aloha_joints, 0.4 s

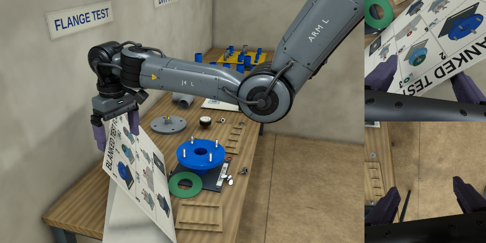R joints 93 77 -122 119 -64 -12 3, 336 -398 311, 0 0 -100, -81 -59 0, 94. L joints 21 6 14 78 0 -100 -16, 539 386 251, 0 0 -100, 0 100 0, 94. Torso joints 690. Base. Camera -30 782 636, 59 -67 -45, -76 -65 -3
[0.371, 0.103, 0.249, 1.354, 0.003, -1.737, -0.277, 1.00, 1.630, 1.336, -2.123, 2.071, -1.122, -0.215, 0.056, 1.00, 0.690, 0.000, 0.000, 0.000]

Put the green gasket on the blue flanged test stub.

[0.378, 0.151, 0.154, 1.362, -0.035, -1.676, -0.292, 1.00, 1.630, 1.336, -2.123, 2.071, -1.122, -0.214, 0.057, 1.00, 0.690, 0.000, 0.000, 0.000]
